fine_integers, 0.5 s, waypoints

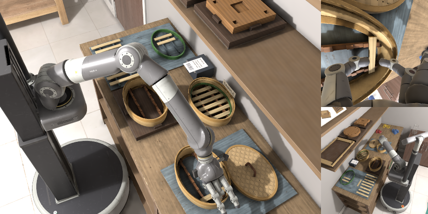R 542 -606 866, 5 -49 -87, 9 -86 50, 23, tips 0 -25 158, 30 124 157, 0 22 160, -30 124 157. Base. Camera 148 -1014 2134, 23 57 -79, 93 -37 0
54174,-60609,86606,26196,1345,398,2345,0,-2478,15779,3034,12411,15708,0,2197,16001,-3034,12417,15726,0,0,0

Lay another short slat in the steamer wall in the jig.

56081,-51009,93382,26115,5345,1372,2299,0,-2469,15784,3034,12448,15674,0,2211,15993,-3034,12487,15750,26,1,0
